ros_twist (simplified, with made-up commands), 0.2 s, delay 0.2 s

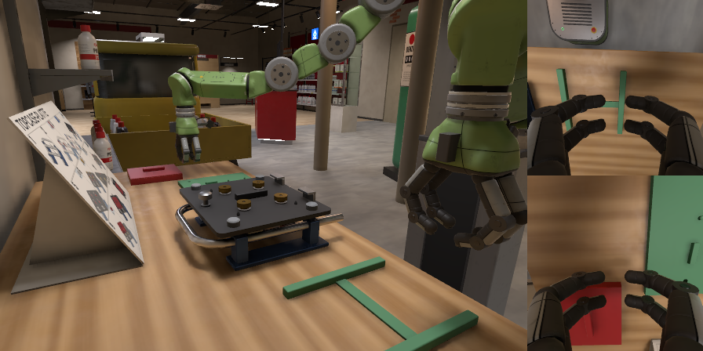R 550 -524 41, 0 0 -100, 2 100 0, 24, tips 18 -20 130, 18 20 130, -18 20 131, -18 -20 130. L 432 310 113, 0 0 -100, -1 100 0, 24, tips 18 20 131, 18 -20 131, -18 -20 131, -18 20 130. Base. Camera 816 536 302, -44 -85 -28, -89 46 0

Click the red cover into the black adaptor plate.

right_twist: {linear: {x: 0.007, y: -0.005, z: -0.007}, angular: {x: 0.00, y: 0.00, z: 0.00}}
right_gripper: {position: 0.024}
right_thumb: {thumb_x: 0.000, thumb_y: 0.000, thumb_z: 0.000}
right_index: {index_x: 0.000, index_y: 0.000, index_z: 0.000}
right_middle: {middle_x: 0.000, middle_y: 0.000, middle_z: 0.000}
right_ring: {ring_x: 0.000, ring_y: 0.000, ring_z: 0.000}
left_twist: {linear: {x: 0.008, y: -0.005, z: -0.002}, angular: {x: 0.00, y: 0.00, z: 0.00}}
left_gripper: {position: 0.024}
left_thumb: {thumb_x: 0.000, thumb_y: 0.000, thumb_z: 0.000}
left_index: {index_x: 0.000, index_y: 0.000, index_z: 0.000}
left_middle: {middle_x: 0.000, middle_y: 0.000, middle_z: 0.000}
left_ring: {ring_x: 0.000, ring_y: 0.000, ring_z: 0.000}
cmd_vel: {linear: {x: 0.173, y: -0.100}, angular: {z: 0.00}}
